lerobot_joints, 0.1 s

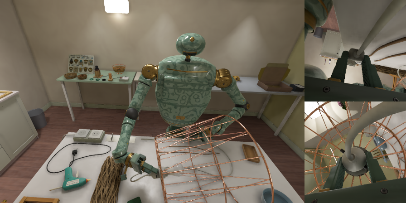R joints 34 19 -19 58 140 -76 29, 573 -129 165, 36 93 0, -22 8 -97, 38. L joints -17 47 -35 124 -121 50 -78, 182 89 40, 3 -82 -58, 100 4 -1, 27. Torso joints 451. Base. Camera 988 -114 794, -86 -9 -51, -13 99 3
{"right_j1.pos": 33.7, "right_j2.pos": 19.0, "right_j3.pos": -18.6, "right_j4.pos": 57.7, "right_j5.pos": 139.5, "right_j6.pos": -76.2, "right_j7.pos": 29.0, "right_grip.pos": 35, "left_j1.pos": -16.9, "left_j2.pos": 47.5, "left_j3.pos": -35.2, "left_j4.pos": 124.4, "left_j5.pos": -121.2, "left_j6.pos": 49.6, "left_j7.pos": -78.2, "left_grip.pos": 24, "t1.pos": 450.9, "forward.pos": 0.0, "left.pos": 0.0, "turn_left.pos": 0.0}

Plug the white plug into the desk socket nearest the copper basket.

{"right_j1.pos": 33.7, "right_j2.pos": 19.0, "right_j3.pos": -18.6, "right_j4.pos": 57.7, "right_j5.pos": 139.5, "right_j6.pos": -76.2, "right_j7.pos": 29.0, "right_grip.pos": 0, "left_j1.pos": -21.5, "left_j2.pos": 55.3, "left_j3.pos": -29.5, "left_j4.pos": 125.5, "left_j5.pos": -109.1, "left_j6.pos": 46.7, "left_j7.pos": -85.2, "left_grip.pos": 1, "t1.pos": 451.2, "forward.pos": 0.0, "left.pos": -0.1, "turn_left.pos": 0.0}
